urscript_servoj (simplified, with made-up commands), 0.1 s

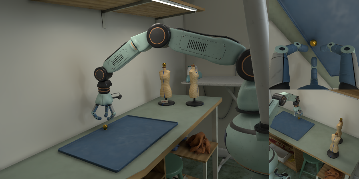R joints -11 54 59 -4 51 -108, 654 121 66, 12 0 -99, -51 86 -7, 36, tips 0 -26 132, 22 13 133, -22 13 132. Torso joints 265. Base. Camera -126 884 419, 58 -79 -19, -81 -58 -9
servoj([-0.1867, 0.9490, 1.0379, -0.0683, 0.8903, -1.8851])
rq_move(191)
set_thumb([0.000, -0.026, 0.132])
set_index([0.022, 0.013, 0.133])
set_middle([-0.022, 0.013, 0.132])
set_torso([0.265])
set_base([0.000, 0.000, 0.0000])

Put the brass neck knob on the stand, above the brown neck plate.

servoj([-0.1825, 0.9803, 1.0071, -0.0662, 0.8888, -1.8883])
set_index([0.023, 0.013, 0.132])
set_middle([-0.023, 0.013, 0.132])
